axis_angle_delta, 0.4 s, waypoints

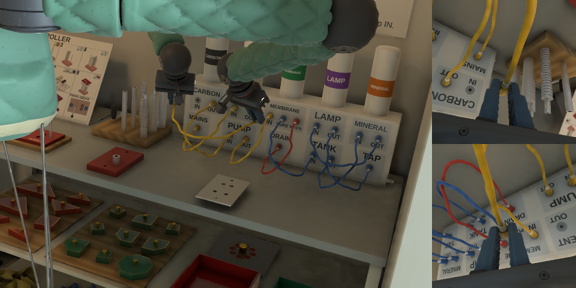R 787 -6 1025, 62 15 -77, -25 97 -1, 13. L 632 210 1025, 35 54 -77, -83 55 1, 13. Base. Camera -172 -1197 1535, 53 77 -37, 84 -53 9

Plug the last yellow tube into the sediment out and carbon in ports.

right position: 1.9 8.7 -1.1; rotation: 0.01 -0.01 1.00 16.7; gripper: 0.0
left position: 5.8 2.8 -1.1; rotation: -0.02 -0.01 -1.00 15.7; gripper: 0.0
base: 0.0 0.0 0.0
